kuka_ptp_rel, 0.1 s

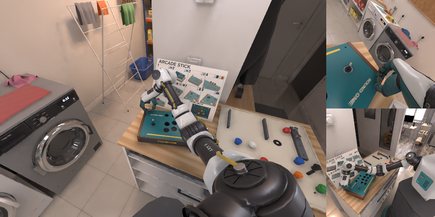R joints 41 28 77 58 -99 -55, 554 -340 75, -1 0 -100, 51 86 0, 17, tips 15 30 124, 24 62 125, 6 63 125, -10 40 66, -21 39 60. Torso joints 364. Base. Head -38 42. Camera 72 -56 611, 57 -45 -69, -61 -79 2

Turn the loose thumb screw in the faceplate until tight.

PTP_REL {A1 -3.64, A2 0.24, A3 5.44, A4 -3.67, A5 4.27, A6 10.76}
GRIP(13.0)
SET_index({index_x 0.1, index_y -2.6, index_z 0.1})
SET_middle({middle_x 0.0, middle_y 2.1, middle_z 0.0})
